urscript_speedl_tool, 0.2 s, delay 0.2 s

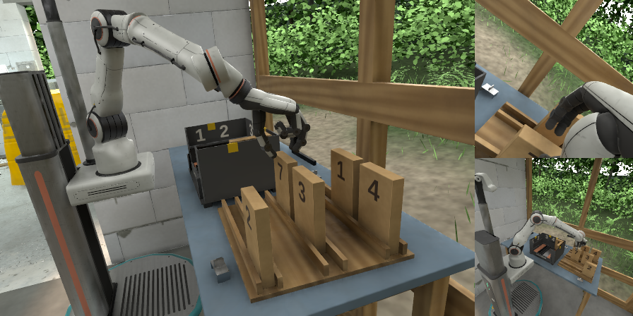R 100 249 771, 16 99 4, 96 -16 23, 43, tips 21 34 176, 33 98 178, 9 99 178, -14 57 94, -31 56 84. Base. Camera 475, -4 32 95, 99 11 0

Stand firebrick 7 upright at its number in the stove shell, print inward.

speedl(in_tool([0.000, -0.002, 0.032, 0.00, 0.00, 0.00]), a=5)
rq_move(195)
set_thumb([0.000, 0.016, -0.002])
set_index([0.000, -0.013, 0.000])
set_middle([0.000, -0.014, 0.000])
set_ring([0.000, 0.000, 0.000])
set_little([0.000, 0.000, 0.000])
set_base([0.000, 0.000, 0.00])
